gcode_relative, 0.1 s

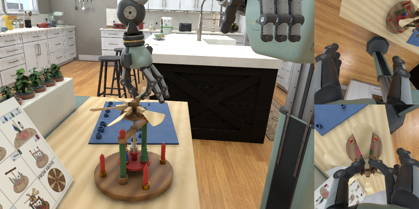R 532 -29 264, -11 -1 -99, -80 60 8, 5, tips 0 -12 143, 23 78 145, 0 10 145, -23 79 145. L 418 301 478, 0 0 -100, 0 -100 0, 126, tips 0 76 145, 23 -74 147, 0 -74 147, -23 -74 147. Base. Camera 683 680 493, -26 -90 -34, -96 27 3

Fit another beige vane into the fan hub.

T1 G91 G1 X0.1 Y0.1 Z-3.3 A0.0 B0.0 C0.0 S0.0
